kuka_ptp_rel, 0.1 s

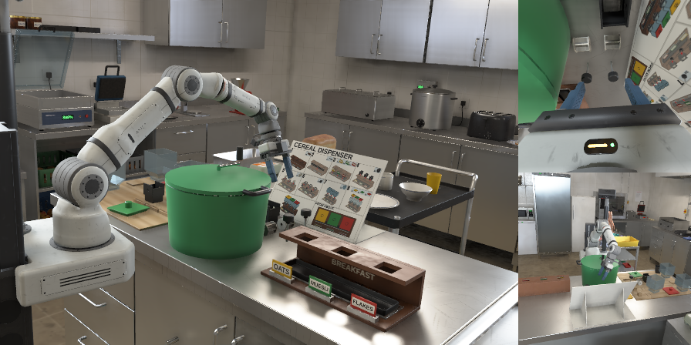R joints -8 47 66 -26 68 98, 745 0 192, 7 -40 -91, 98 17 0, 75. Torso joints 589. Base. Camera -387 -1312 641, 60 76 -25, 79 -61 5

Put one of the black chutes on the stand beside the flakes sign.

PTP_REL {A1 -1.57, A2 1.72, A3 -1.11, A4 -0.12, A5 -0.01, A6 1.90}
